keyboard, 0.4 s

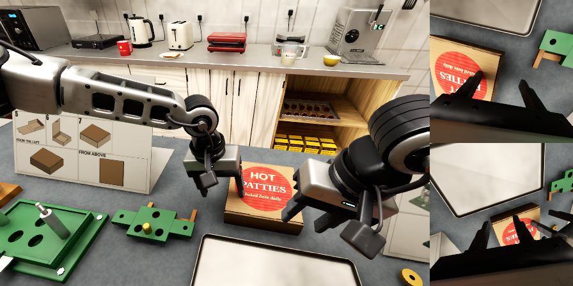R 153 312 191, -19 97 16, -95 -22 21, 49. L 18 377 304, 22 98 -1, -96 22 19, 80. Base. Camera 428, 0 61 79, 100 0 0

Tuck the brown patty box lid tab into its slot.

R> d3 r3 s1 z21
